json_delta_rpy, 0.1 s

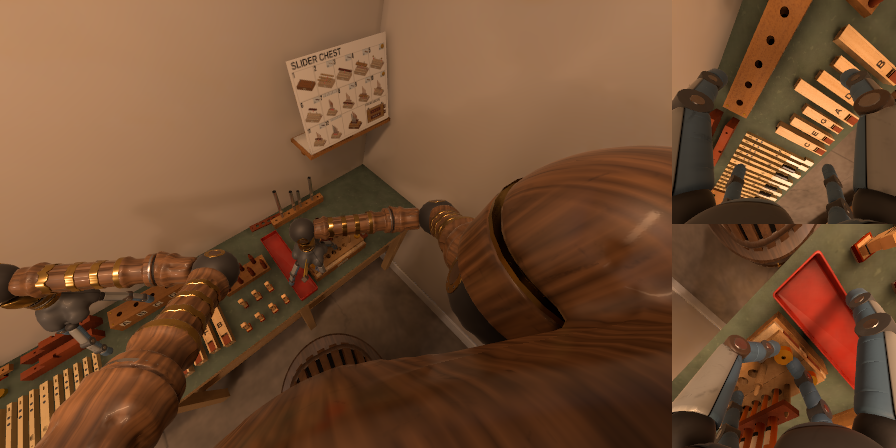R 484 -111 841, 1 -7 -100, 96 28 0, 19, tips 0 -21 178, 117 0 177, 1 17 178, -115 0 177. L 536 541 980, 0 0 -100, 0 -100 0, 195, tips 0 110 179, 110 0 179, 0 -110 179, -110 0 179. Base. Head -25 56. Camera 100 -31 1716, 50 -24 -83, -42 -91 0

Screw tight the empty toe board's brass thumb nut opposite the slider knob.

{"right": {"position": {"x": 0.1, "y": 0.5, "z": -0.2}, "rotation": {"roll": -0.2, "pitch": -0.1, "yaw": -2.2}, "grip": 0.02, "thumb": {"thumb_x": 0.0, "thumb_y": 1.0, "thumb_z": -0.2}, "middle": {"middle_x": 0.3, "middle_y": 0.7, "middle_z": 1.5}}}
